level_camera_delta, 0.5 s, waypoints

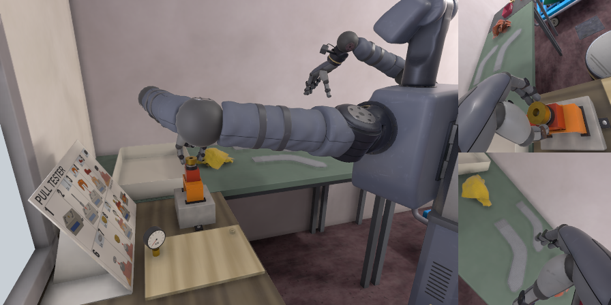R 365 139 1172, 0 100 0, -54 0 84, 96, tips 15 -12 123, 21 106 124, 4 106 125, -13 107 122, -28 104 102. L -123 299 832, 0 100 -1, -81 0 -59, 41, tips 15 -19 125, 24 -74 125, 6 -74 125, -10 -41 59, -22 -40 53. Base. Camera 505, 0 32 95, 100 1 0

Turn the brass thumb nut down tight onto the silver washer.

R500500500 L499501500500396501501t500500500i500499500m500500500r500500504l500501506 B500500500
